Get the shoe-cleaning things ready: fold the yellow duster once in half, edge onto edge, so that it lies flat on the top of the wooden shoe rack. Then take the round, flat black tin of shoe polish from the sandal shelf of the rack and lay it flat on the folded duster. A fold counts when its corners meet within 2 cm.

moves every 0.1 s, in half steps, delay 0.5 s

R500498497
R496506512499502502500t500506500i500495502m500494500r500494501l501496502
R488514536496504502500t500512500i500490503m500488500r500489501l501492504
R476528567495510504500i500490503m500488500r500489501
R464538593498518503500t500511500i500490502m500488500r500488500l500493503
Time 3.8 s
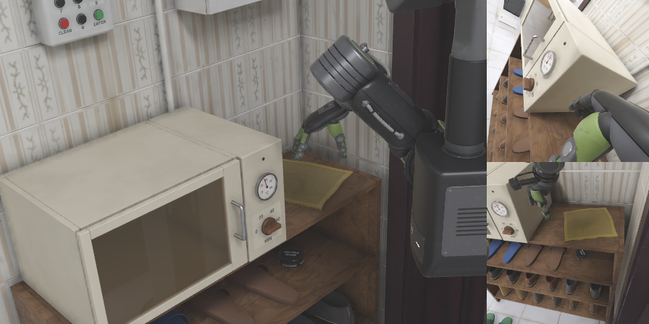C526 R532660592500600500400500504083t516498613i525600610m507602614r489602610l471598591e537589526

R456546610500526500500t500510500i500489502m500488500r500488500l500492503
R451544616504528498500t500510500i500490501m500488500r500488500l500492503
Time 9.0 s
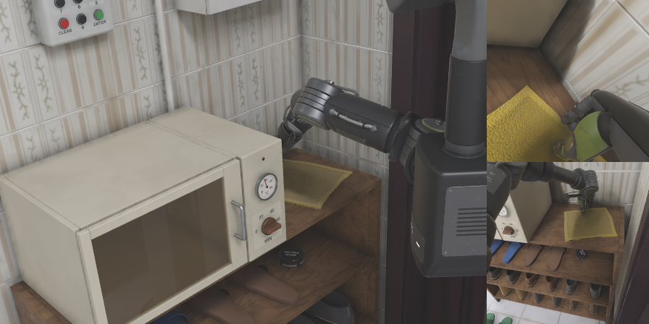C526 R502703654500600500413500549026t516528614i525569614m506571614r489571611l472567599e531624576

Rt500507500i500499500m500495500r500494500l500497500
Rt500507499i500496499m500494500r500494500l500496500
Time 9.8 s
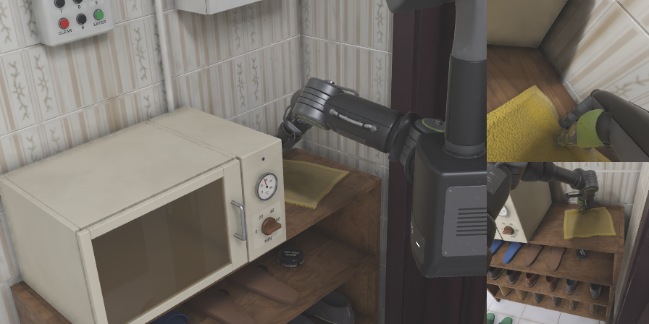C526 R502703654500600500413500549004t515540614i525561612m506559615r489558612l472560599e531624576

Rt501503499l500497499
Ri500495498
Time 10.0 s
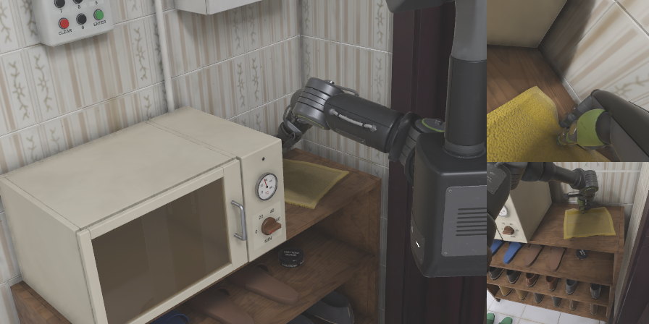C526 R502703654500600501413500549002t515541614i525560612m507558616r489555612l472557598e531623576

Rl500499500
Rt501502500
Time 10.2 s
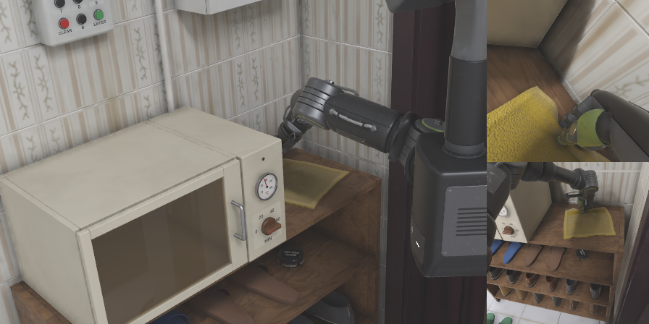C526 R502703654500600501413500549002t516541614i525559612m507559615r489552611l472556599e531623576

Ri499497499
hold
R501504498
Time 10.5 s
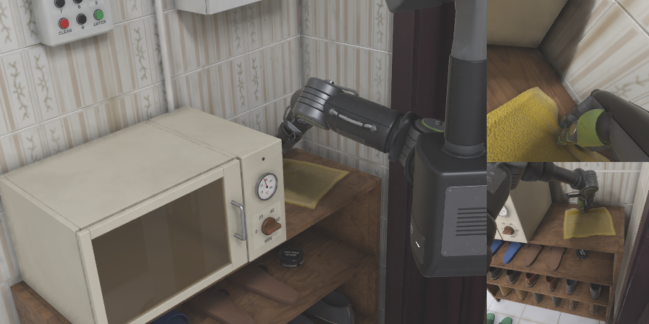C526 R502703654500600501413500549001t516541614i526558612m507559615r489551611l472553598e531623576

Ri499500500
Rt502514495i499497499m500496498r500501500l500501500
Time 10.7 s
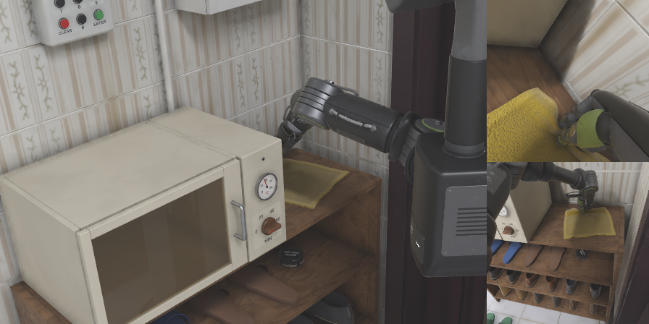C526 R502703654500600501413500549001t516541614i526557611m507559615r489551611l472553598e531623576

Rt504525490i498492497m499494497
Rt505533484i498488495m499491496
hold
R501504498t506530485
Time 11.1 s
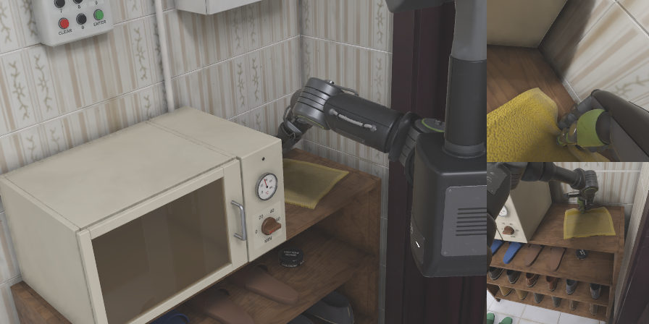C526 R502703654500600500413500549001t515540614i526557611m507559615r489551611l472553598e531623576

hold
Ri496489496
R501504498t506529486
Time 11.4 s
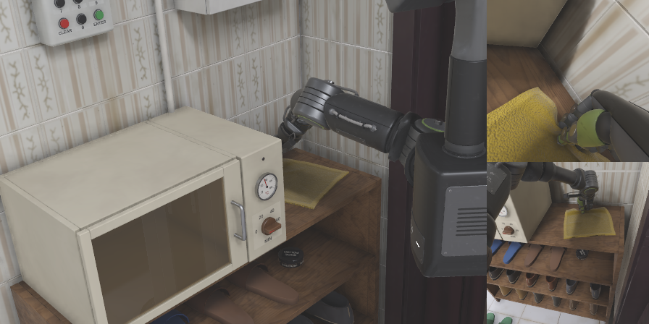C526 R502703654500600500413500549000t515542613i525557611m507559615r489550610l472552598e531623576

hold
Ri499488495
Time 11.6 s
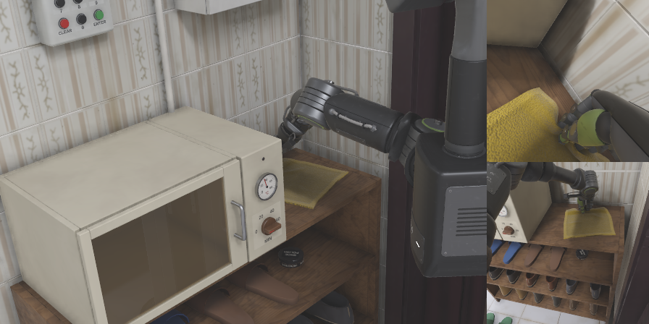C526 R502703654500600500413500549000t515544613i527557611m506559615r489549610l473551597e531624576

R501498498500500503500
R509490495507500513500
R519482489513500525500t506530486m500490496r500503501
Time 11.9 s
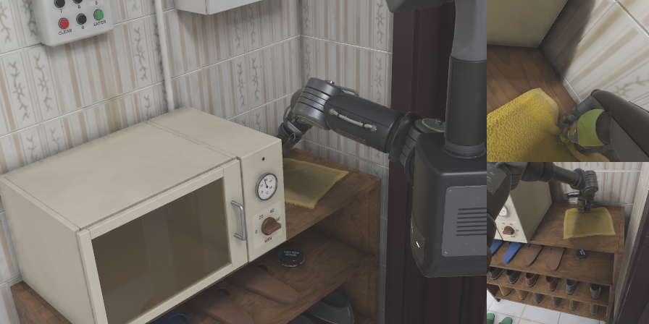C526 R502703654500600500413500549000t514544612i525557611m506559615r489549610l473551598e531624576

R525474484518502532500i495490496
R529472479519500535500
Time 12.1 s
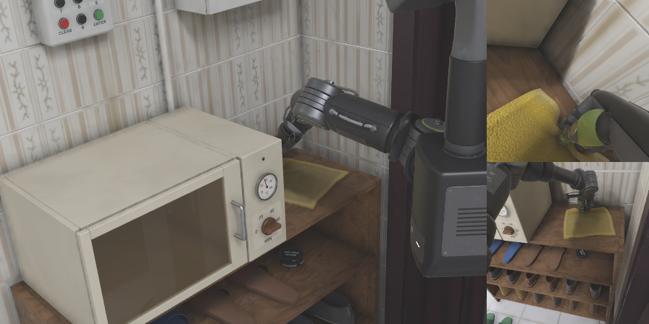C526 R502703654500600501413500549000t514544612i524556611m506559615r489549610l473552598e531623576

R534474476520500536500r500502501
R542476475520500536500t506529486l500501500
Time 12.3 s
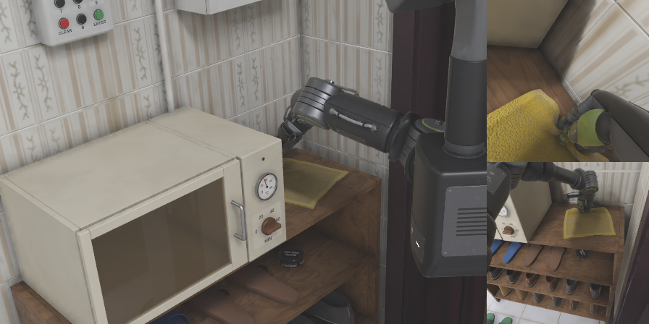C526 R502702654498600501413498549000t514544612i528555611m506559615r489549610l473552598e531623576

R549480472518500532500
R552484469515500527500
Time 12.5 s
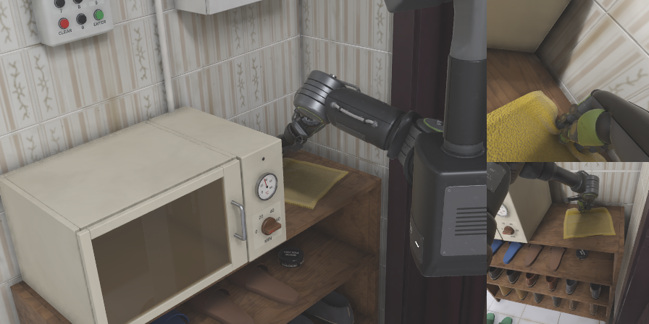C526 R504701653488599507414487549000t515544612i529555611m506560615r489549610l473552598e532620576

R554492466511500519500i496489495
R554498466507498510500
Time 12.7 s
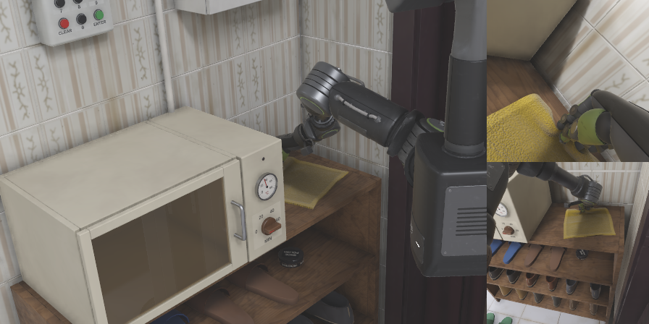C526 R507698651477596513416473548000t514545612i527555611m506560615r489549610l472552598e533615576

R555506464
R553510467500500503500i497487495m499488495
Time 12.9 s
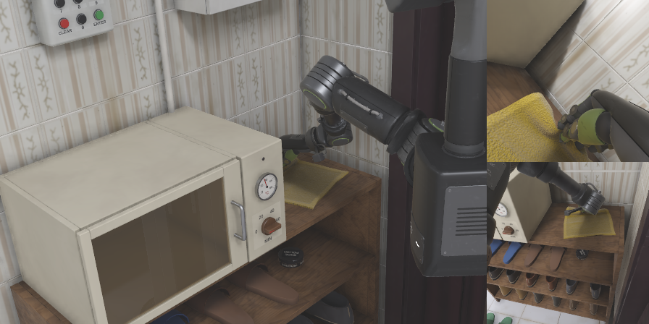C526 R511695649465591520421460546000t514545612i527556611m506560615r489551611l473552598e536613577

R546512470
R537512475
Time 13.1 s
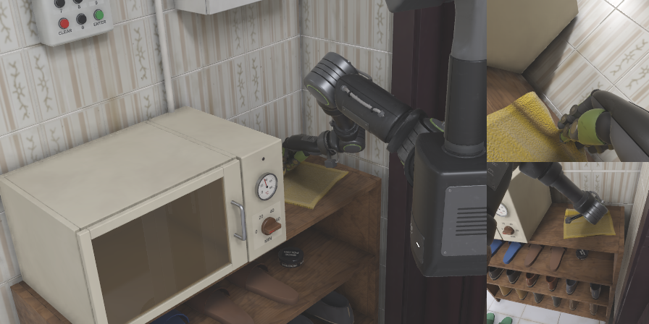C526 R516694646457587525425451544000t514545612i527556611m506560615r489551611l473551597e538612578

R521508486
hold
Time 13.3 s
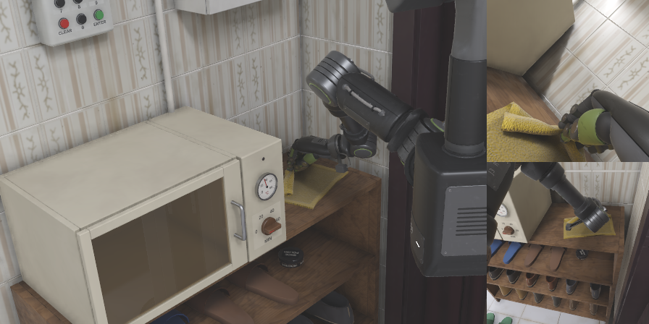C526 R521694643455585527426447542000t514546612i525557611m506561615r489551611l473550597e539611579

hold
hold
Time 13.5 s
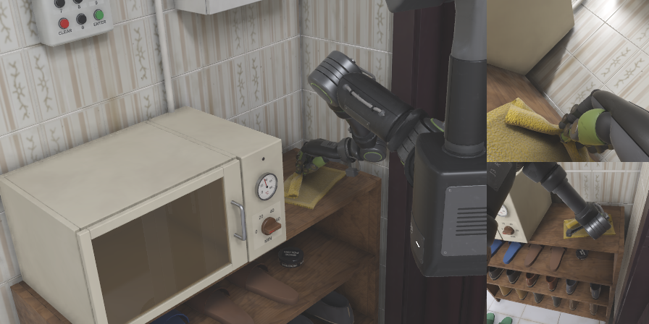C526 R527695640454585527427447543000t513546612i524557611m506561615r489551611l473551597e540612580

R500498497
hold
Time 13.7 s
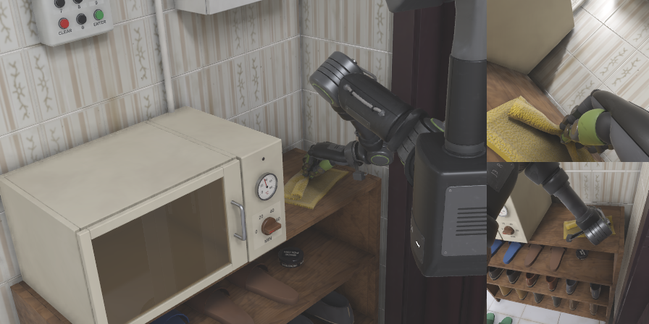C526 R530697638454585527427447543000t512545612i523557611m505561615r489551611l473551597e541612581

R502500494
R506502489500504500500
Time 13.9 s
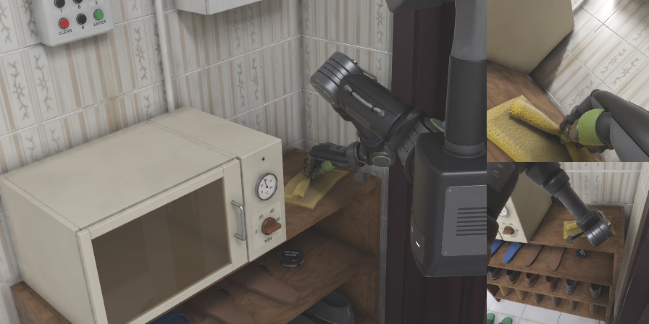C526 R530697638454585527427447543000t512545612i523557611m505561615r489551611l473551597e541613582

R508506483500506500500
R508504483500506500500t508528487
R505502486t507523490i500491497m501492496r500504501l498505501
